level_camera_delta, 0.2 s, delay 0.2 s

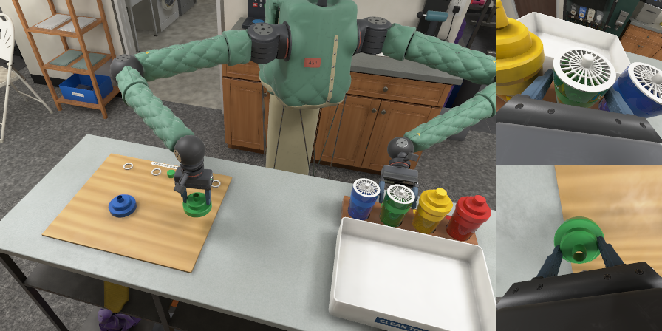R -160 858 773, 0 100 -1, -99 1 11, 65. L 502 870 778, -23 34 -91, -97 0 25, 92. Base. Camera 987, 1 67 74, 100 -1 0

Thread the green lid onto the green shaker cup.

R588462499501483500490 L500501499500500500500 B500500500
